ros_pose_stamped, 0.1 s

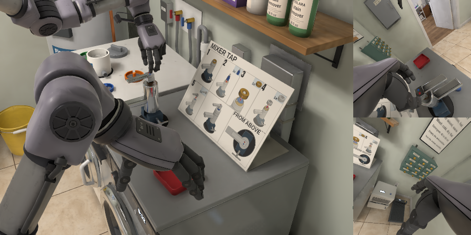R 457 -199 403, 0 0 -100, 100 0 0, 96, tips 15 -12 123, 26 105 124, 5 106 125, -16 106 122, -40 102 103. L 495 502 244, 0 0 -100, -34 94 0, 43, tips 15 -17 124, 23 -75 125, 5 -76 125, -11 -40 66, -27 -37 60. Base. Camera 430 -603 822, 12 80 -59, 99 -15 -1
right_pose: {position: {x: 0.4572, y: -0.1992, z: 0.4032}, orientation: {x: 0.707, y: 0.707, z: 0.000, w: 0.000}}
right_gripper: {position: 0.0960}
right_thumb: {thumb_x: 0.0150, thumb_y: -0.0120, thumb_z: 0.1231}
right_index: {index_x: 0.0259, index_y: 0.1054, index_z: 0.1244}
right_middle: {middle_x: 0.0050, middle_y: 0.1063, middle_z: 0.1253}
right_ring: {ring_x: -0.0161, ring_y: 0.1062, ring_z: 0.1217}
right_little: {little_x: -0.0397, little_y: 0.1020, little_z: 0.1032}
left_pose: {position: {x: 0.4952, y: 0.5022, z: 0.2439}, orientation: {x: 0.172, y: -0.985, z: 0.001, w: 0.003}}
left_gripper: {position: 0.0430}
left_thumb: {thumb_x: 0.0147, thumb_y: -0.0174, thumb_z: 0.1242}
left_index: {index_x: 0.0230, index_y: -0.0753, index_z: 0.1253}
left_middle: {middle_x: 0.0050, middle_y: -0.0755, middle_z: 0.1253}
left_ring: {ring_x: -0.0113, ring_y: -0.0402, ring_z: 0.0661}
left_little: {little_x: -0.0270, little_y: -0.0374, little_z: 0.0596}
base: {forward: 0.0000, left: 0.0000, turn_left: 0.000}

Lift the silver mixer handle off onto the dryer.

right_pose: {position: {x: 0.4573, y: -0.1991, z: 0.4033}, orientation: {x: 0.707, y: 0.707, z: 0.000, w: 0.000}}
left_pose: {position: {x: 0.4968, y: 0.4999, z: 0.2151}, orientation: {x: 0.170, y: -0.986, z: 0.001, w: -0.002}}
left_gripper: {position: 0.0340}
left_thumb: {thumb_x: 0.0147, thumb_y: -0.0220, thumb_z: 0.1241}
left_index: {index_x: 0.0230, index_y: -0.0703, index_z: 0.1253}
left_middle: {middle_x: 0.0050, middle_y: -0.0704, middle_z: 0.1253}
left_ring: {ring_x: -0.0113, ring_y: -0.0405, ring_z: 0.0664}
left_little: {little_x: -0.0271, little_y: -0.0372, little_z: 0.0599}
base: {forward: 0.0000, left: 0.0001, turn_left: 0.000}
